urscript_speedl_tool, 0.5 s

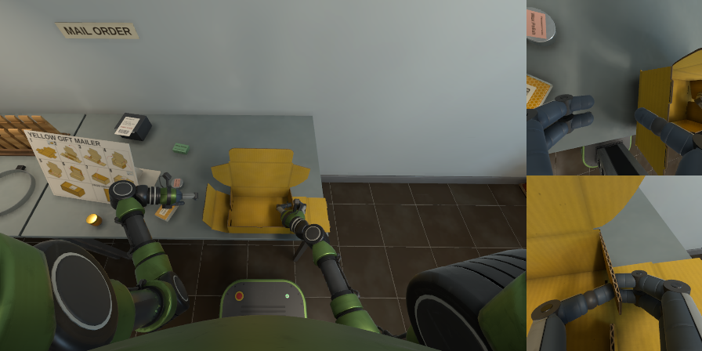R 119 891 381, 6 60 80, 100 -1 -7, 0, tips 0 -7 125, 12 6 128, -12 7 131. L -281 811 362, 39 87 29, 92 -40 -4, 47, tips 0 33 130, 12 -31 130, -12 -32 130. Base. Head 0 60. Camera 925, 0 87 50, 100 0 0

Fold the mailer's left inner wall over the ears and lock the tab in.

speedl(in_tool([0.000, 0.000, 0.000, 0.00, 0.00, 0.00]), a=5) # right
rq_move(255) # right
set_thumb([0.000, 0.000, 0.000]) # right
set_index([0.000, 0.000, 0.000]) # right
set_middle([0.000, 0.000, 0.000]) # right
speedl(in_tool([-0.015, -0.016, 0.044, -0.03, -0.07, 0.06]), a=5) # left
rq_move(158) # left
set_thumb([0.000, 0.000, 0.000]) # left
set_index([0.000, 0.000, 0.000]) # left
set_middle([0.000, 0.000, 0.000]) # left
set_base([0.000, 0.000, 0.000])
set_head([0.00, 0.00])
